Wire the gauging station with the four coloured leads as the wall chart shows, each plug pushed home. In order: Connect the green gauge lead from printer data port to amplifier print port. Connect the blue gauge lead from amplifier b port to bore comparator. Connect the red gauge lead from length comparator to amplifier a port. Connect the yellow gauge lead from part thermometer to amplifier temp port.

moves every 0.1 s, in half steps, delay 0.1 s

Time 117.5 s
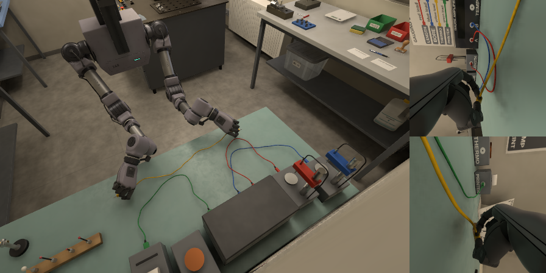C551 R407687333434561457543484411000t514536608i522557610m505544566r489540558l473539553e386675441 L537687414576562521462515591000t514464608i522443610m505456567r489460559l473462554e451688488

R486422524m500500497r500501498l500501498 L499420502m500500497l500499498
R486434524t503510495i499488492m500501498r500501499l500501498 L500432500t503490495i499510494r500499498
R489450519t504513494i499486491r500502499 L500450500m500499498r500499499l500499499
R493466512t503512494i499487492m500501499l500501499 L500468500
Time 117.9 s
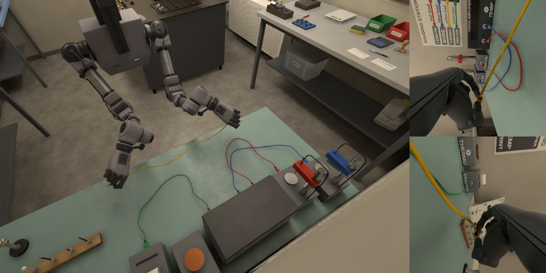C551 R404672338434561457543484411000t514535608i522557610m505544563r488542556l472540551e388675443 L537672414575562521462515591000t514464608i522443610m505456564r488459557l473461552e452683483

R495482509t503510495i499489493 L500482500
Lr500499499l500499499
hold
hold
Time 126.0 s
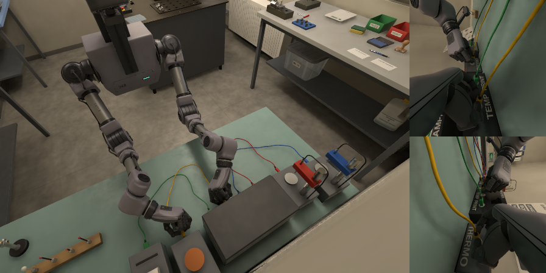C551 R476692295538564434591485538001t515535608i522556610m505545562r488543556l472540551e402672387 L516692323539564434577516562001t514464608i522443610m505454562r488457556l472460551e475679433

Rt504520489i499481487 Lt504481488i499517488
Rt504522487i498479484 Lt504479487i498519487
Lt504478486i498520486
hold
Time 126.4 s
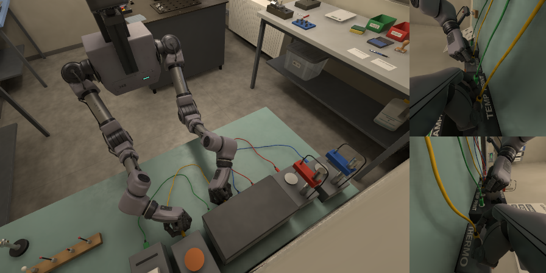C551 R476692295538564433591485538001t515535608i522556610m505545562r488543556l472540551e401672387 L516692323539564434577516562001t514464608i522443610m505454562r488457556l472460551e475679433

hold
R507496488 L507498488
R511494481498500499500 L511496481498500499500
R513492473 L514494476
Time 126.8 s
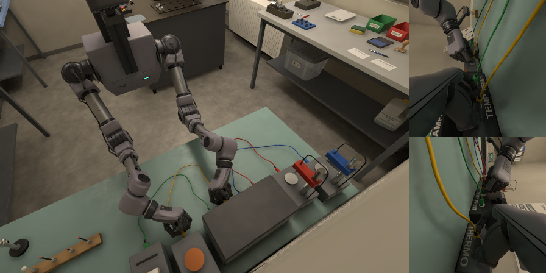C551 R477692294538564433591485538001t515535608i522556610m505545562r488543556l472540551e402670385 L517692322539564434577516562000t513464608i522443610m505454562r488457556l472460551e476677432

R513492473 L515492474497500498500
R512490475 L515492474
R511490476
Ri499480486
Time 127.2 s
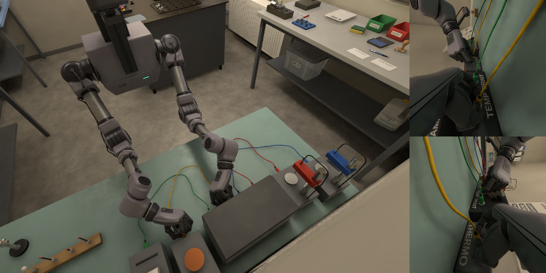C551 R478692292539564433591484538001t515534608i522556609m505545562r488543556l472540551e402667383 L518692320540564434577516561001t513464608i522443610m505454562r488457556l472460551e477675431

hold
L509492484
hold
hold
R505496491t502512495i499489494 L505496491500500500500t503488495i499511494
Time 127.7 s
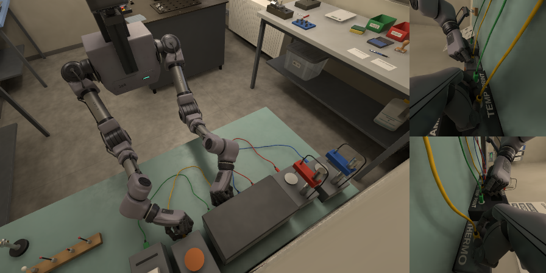C551 R478692292539564433591485538001t515534608i522556609m505545562r488543556l472540551e402666383 L518692320540564434577516561001t513464608i522443609m505454562r488457556l472460551e478675431

R501500498500500500500t500499500i500499500 L502500497t500500499i500501500
Ri500501500 L501500498t500501500i500499500
R501502498t500499500 Lt500501500
Rt500499500i500501500 Lt500501500i500498500
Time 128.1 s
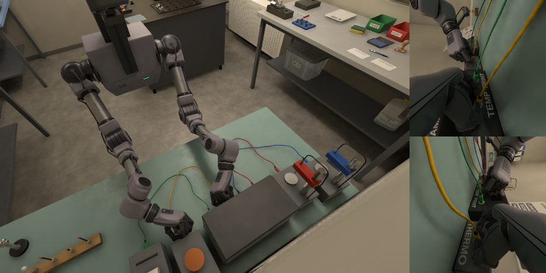C551 R478692292539564433591484538003t515533608i522557609m505545562r488543556l472540551e402668384 L518692320540564434577516561002t513465608i522442610m505454562r488457556l472460551e477676432

R499500502t500499500i500501500 L499500502t500502500
R497492505t500495500i500506500m500500501 L497492505t500506500i500495500m500500501
R494482510t501494500i501508500m500499505r500498505l500499504 L494484510t502506500i501494500m500501505r500502504l500501504
R492470518t500496500i500505500m500498507r500497506 L489472519m500502507r500503506l501503505
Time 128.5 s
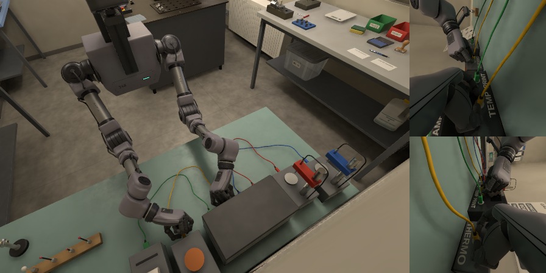C551 R477690293539564433591485538010t515529608i522563609m505544564r488542557l472540552e402670385 L517690321540564434577516561009t513470608i522438610m505455564r488457557l472460552e476677432

R486460529t500499500m500498507r500498507l500499504 L484460528t502501501m500502507r500503507l501502506
R479456536t500501500m500500506r500499505l500499504 L479454536m500500506r500501505l500501505
R475452543m500501504r500500504l500499504 L475452543m500500505r500500504
R476452546m500501503l500499503 L474452545
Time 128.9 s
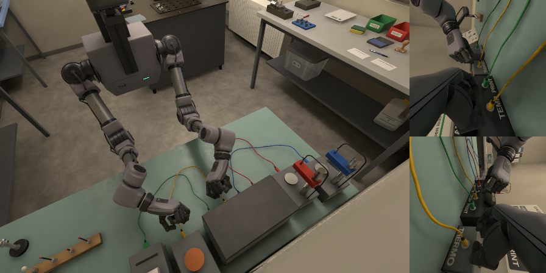C551 R473681301539564433591485538011t516528608i522564609m505543572r489540565l473539557e402676391 L513680329540563434577516561011t515471609i522435610m505456573r489460564l473462559e472681435

R476452546l500499502 L476454546r500500502l500500501
R477456544 L477458544
R480464539 L478464538
R486472529 L483472529
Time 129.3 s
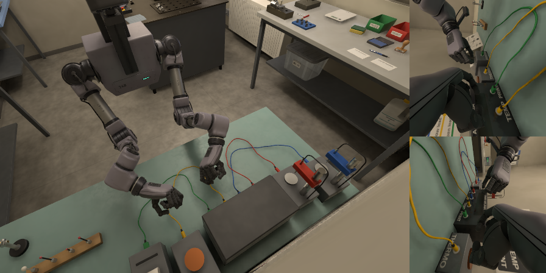C551 R467671311539564433591485538011t516528608i522564609m505544574r489540566l473538559e402680396 L507671339540563434577516561011t515471609i522435610m505457574r489460566l473462559e467684437

R491482520 L489482519
R495492509 L496492507
R499498502 L499498502
hold
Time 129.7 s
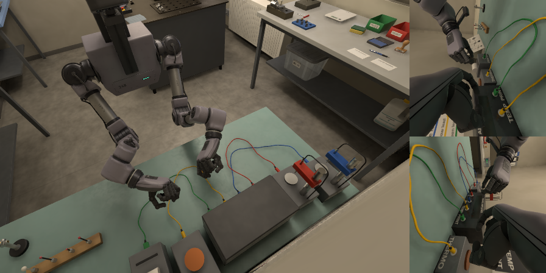C551 R466669313539564433591485538011t516528608i522564609m505544574r489540566l473538559e403681398 L506669341540564434577516561011t515471609i522435610m505457574r489460566l473462559e466685437

hold
hold
hold
hold
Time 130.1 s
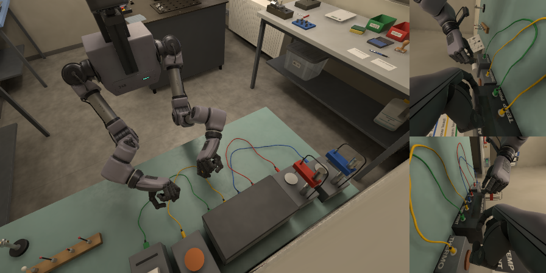C551 R467669313539564434591485538011t516528608i522564609m505544574r489540566l473538559e403681397 L506669341539564434577516561011t515471609i522435610m505457574r489460566l473462559e466685437

hold
hold
hold
hold
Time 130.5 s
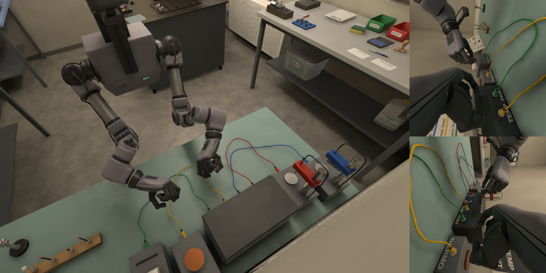C551 R467669313539564434591485538011t516528608i522564609m505544574r489540566l473538559e403681397 L506669341539564434577516561011t515471609i522435610m505457574r489460566l473462559e466685437

done
